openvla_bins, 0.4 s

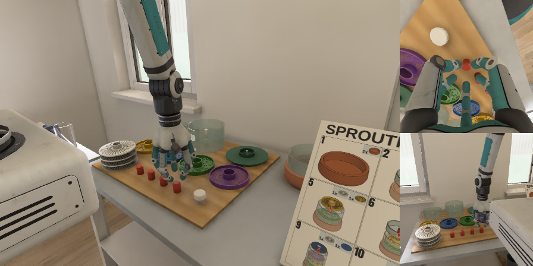R -71 113 700, 6 93 36, -74 -21 64, 42, tips 0 -29 146, 28 -9 147, 17 24 147, -17 23 147, -28 -9 146. Base. Camera 434, -6 -93 -36

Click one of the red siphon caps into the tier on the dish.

128 149 138 128 128 128 50 128 132 127 124 129 126 126 124 126 131 124 127 132 130 127 128 128 128
